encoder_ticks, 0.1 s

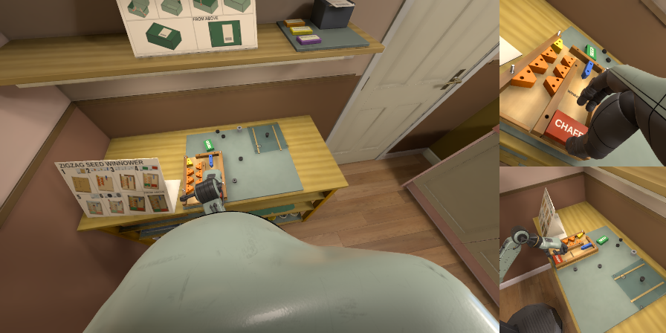R joints -5 -8 131 -10 -87 15, 490 22 96, 1 1 -100, 98 -20 1, 59, tips 19 17 149, 31 95 150, 8 96 150, -13 49 79. Torso joints 703. Base. Head -20 57. Camera 95 -24 831, 52 -19 -84, -34 -94 0
1989,1954,3543,1938,1058,2213,59,19,17,149,31,95,150,8,96,150,-13,49,79,703,0,0,2048,1820,2693

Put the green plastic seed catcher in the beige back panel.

1983,2013,3492,1897,1042,2300,68,19,12,149,31,100,150,8,100,150,-13,49,79,703,0,0,2048,1820,2693
